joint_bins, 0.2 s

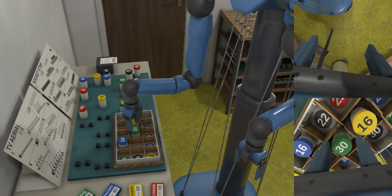R joints 13 -5 110 0 -105 -124, 393 -285 105, 0 0 -100, -93 -36 0, 51. L joints -3 -45 138 0 -93 0, 169 211 117, 0 0 -100, 5 100 0, 94. Torso joints 831. Base. Camera 885 564 1042, -44 -65 -62, -81 58 -3

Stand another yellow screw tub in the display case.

151 134 121 128 129 143 167 128 128 128 128 128 128 255 128 128 128 128
